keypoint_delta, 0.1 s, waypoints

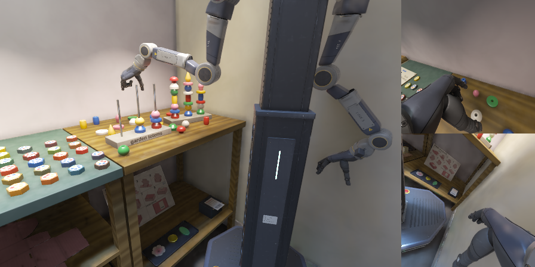R 580 466 799, 0 100 0, -62 0 78, 96, tips 15 -12 123, 21 106 124, 4 106 125, -13 107 122, -28 104 102. L -356 135 1116, -3 90 43, 100 0 7, 59, tips 15 3 124, 15 -97 126, 7 -44 74, -10 -40 66, -21 -39 59. Base. Camera 1172, 0 32 95, 100 -1 0

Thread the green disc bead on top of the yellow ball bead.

R500499500 L477543557497497504505497507t500500500i500500500m500500498r500500500l500500500 B500500500
